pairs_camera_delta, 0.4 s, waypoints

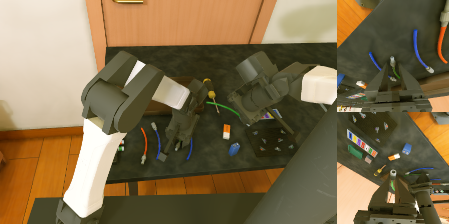R 234 25 751, -16 20 97, -76 60 -25, 13. L 34 109 850, 6 44 90, -93 -31 21, 29. Camera 701, 6 -69 -72

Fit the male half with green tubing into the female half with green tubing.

R: position x=+0 y=+0 z=+0 grip=-5 | L: position x=-1 y=+1 z=+1 rotation rx=+0.0 ry=-0.1 rz=+0.1 grip=-22
